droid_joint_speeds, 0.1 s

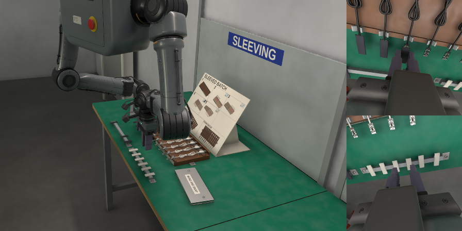R joints -13 23 -53 112 -31 -85 108, 146 -44 96, 0 0 -100, -35 -94 0, 26. L joints -17 5 -11 97 -8 -79 0, 306 190 40, 0 0 -100, -34 -94 0, 15. Torso joints 639. Base. Camera -681 -1003 809, 65 64 -41, 71 -70 4

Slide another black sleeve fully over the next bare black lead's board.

[0.00, 0.00, 0.00, 0.00, 0.00, 0.00, 0.00, 0.72, 0.09, -0.01, -0.03, -0.07, 0.01, -0.02, 0.01, 1.00, 0.000, 0.000, 0.000, 0.00]
